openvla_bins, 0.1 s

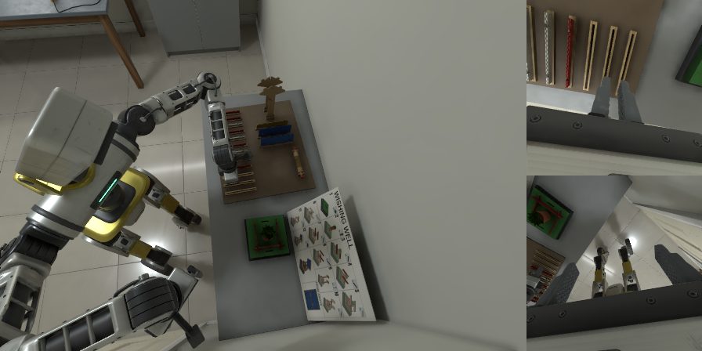R -185 280 605, -4 40 92, -50 78 -36, 110. L -113 10 1089, 11 38 92, 18 90 -39, 13. Base. Camera 1123, 4 -40 -92

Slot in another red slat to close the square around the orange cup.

128 128 128 128 128 128 255 122 116 141 128 128 128 29 128 128 128
